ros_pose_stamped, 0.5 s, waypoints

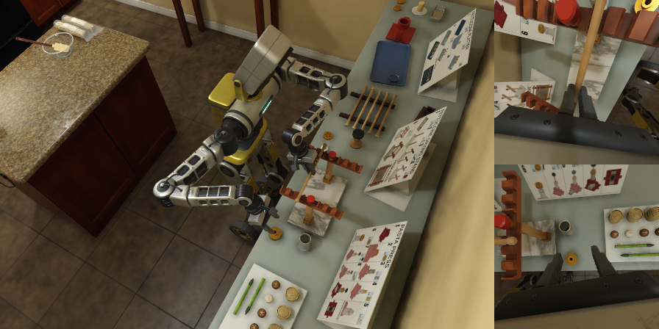R 338 -389 263, 45 8 -89, 17 -98 0, 55. L 369 -112 252, 41 1 -91, -91 -2 -41, 10. Base. Camera 633 -856 1572, -33 42 -84, 87 49 -10
right_pose: {position: {x: 0.3380, y: -0.3892, z: 0.2628}, orientation: {x: -0.968, y: -0.084, z: -0.234, w: 0.022}}
right_gripper: {position: 0.0546}
left_pose: {position: {x: 0.3687, y: -0.1122, z: 0.2525}, orientation: {x: -0.700, y: 0.683, z: -0.146, w: 0.152}}
left_gripper: {position: 0.0103}
base: {forward: 0.0000, left: 0.0000, turn_left: 0.000}

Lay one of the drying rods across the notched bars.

left_pose: {position: {x: 0.3688, y: -0.1120, z: 0.2328}, orientation: {x: -0.703, y: 0.680, z: -0.145, w: 0.152}}
left_gripper: {position: 0.0000}
